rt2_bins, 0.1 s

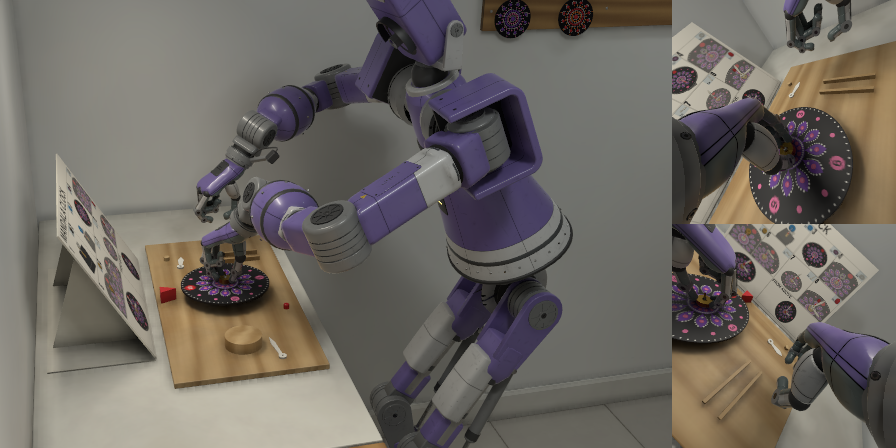R 449 -277 87, 0 0 -100, 97 26 0, 13, tips 17 27 106, 17 67 108, 6 44 74, -10 40 66. L 466 -76 56, 0 2 -100, -72 69 1, 17, tips 15 -31 124, 24 -64 125, 6 -63 124, -10 -41 61. Base. Camera 727 1611 921, -26 -88 -40, -96 27 3

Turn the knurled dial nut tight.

0 128 128 128 128 128 128 220 128 128 128 128 128 128 128 128 128 128 128 128 129 128 128 127 128 99 250 128 128 128 128 128 128 128 128 128 128 128 128 128 128 128
